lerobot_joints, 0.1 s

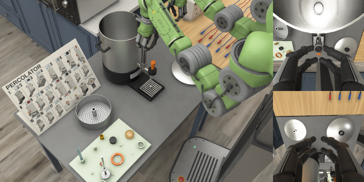R joints 23 -9 90 29 124 142 -64, 493 -370 270, 0 0 -100, -97 26 0, 12, tips 19 -14 146, 18 14 147, -18 14 147, -18 -14 146. L joints -31 15 81 14 56 -143 160, 516 -62 316, 0 0 -100, -29 -96 0, 20, tips 19 18 146, 18 -18 146, -18 -9 143, -18 10 143. Torso joints 821. Base. Camera 137 813 1256, 26 -53 -81, -89 -45 1
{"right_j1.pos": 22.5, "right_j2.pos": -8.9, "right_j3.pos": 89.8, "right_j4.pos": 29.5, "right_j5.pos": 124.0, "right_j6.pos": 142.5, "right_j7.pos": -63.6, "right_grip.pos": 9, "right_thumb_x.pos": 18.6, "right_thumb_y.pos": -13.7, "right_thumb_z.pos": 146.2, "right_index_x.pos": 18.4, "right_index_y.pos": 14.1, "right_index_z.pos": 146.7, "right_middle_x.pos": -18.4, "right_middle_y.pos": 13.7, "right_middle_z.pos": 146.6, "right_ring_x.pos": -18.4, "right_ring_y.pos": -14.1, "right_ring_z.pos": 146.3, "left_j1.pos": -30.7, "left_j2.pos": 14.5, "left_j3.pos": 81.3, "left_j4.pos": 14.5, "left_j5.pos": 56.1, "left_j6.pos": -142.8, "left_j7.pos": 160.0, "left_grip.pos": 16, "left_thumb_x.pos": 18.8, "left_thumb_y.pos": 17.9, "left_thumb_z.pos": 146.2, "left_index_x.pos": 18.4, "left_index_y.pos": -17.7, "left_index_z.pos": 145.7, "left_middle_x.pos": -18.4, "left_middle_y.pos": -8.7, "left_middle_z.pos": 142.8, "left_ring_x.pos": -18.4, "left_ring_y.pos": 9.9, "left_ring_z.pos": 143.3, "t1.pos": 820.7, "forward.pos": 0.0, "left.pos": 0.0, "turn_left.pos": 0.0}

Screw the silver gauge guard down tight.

{"right_j1.pos": 22.5, "right_j2.pos": -8.8, "right_j3.pos": 89.8, "right_j4.pos": 29.5, "right_j5.pos": 124.0, "right_j6.pos": 142.5, "right_j7.pos": -63.6, "right_grip.pos": 9, "right_thumb_x.pos": 18.6, "right_thumb_y.pos": -13.7, "right_thumb_z.pos": 146.2, "right_index_x.pos": 18.4, "right_index_y.pos": 14.1, "right_index_z.pos": 146.7, "right_middle_x.pos": -18.4, "right_middle_y.pos": 13.5, "right_middle_z.pos": 146.6, "right_ring_x.pos": -18.4, "right_ring_y.pos": -14.1, "right_ring_z.pos": 146.2, "left_j1.pos": -29.7, "left_j2.pos": 14.0, "left_j3.pos": 78.7, "left_j4.pos": 19.5, "left_j5.pos": 59.0, "left_j6.pos": -146.2, "left_j7.pos": 136.2, "left_grip.pos": 3, "left_thumb_x.pos": 18.8, "left_thumb_y.pos": 1.5, "left_thumb_z.pos": 139.4, "left_index_x.pos": 18.4, "left_index_y.pos": 4.5, "left_index_z.pos": 136.2, "left_middle_x.pos": -18.4, "left_middle_y.pos": 5.1, "left_middle_z.pos": 136.2, "left_ring_x.pos": -18.4, "left_ring_y.pos": -4.0, "left_ring_z.pos": 136.5, "t1.pos": 820.7, "forward.pos": 0.1, "left.pos": 0.0, "turn_left.pos": 0.0}
